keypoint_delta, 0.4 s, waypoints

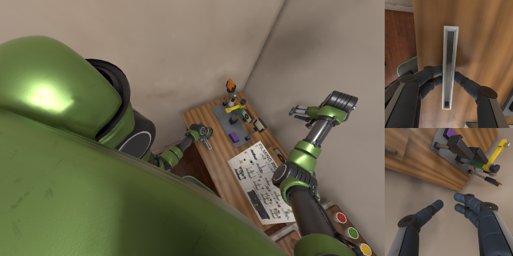R 556 656 397, -22 84 49, -80 -45 40, 20, tips 0 -19 145, 12 18 146, -12 18 146. L 95 986 382, 1 100 0, 91 0 41, 15, tips 0 15 145, 12 -17 146, -12 -16 146. Base. Camera 1029, 0 90 43, 100 0 0

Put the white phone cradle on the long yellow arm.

R499508493506503498502498507i500500500m500500500 L501486500486499493513499506t500476487i500520492m500522491 B500500500
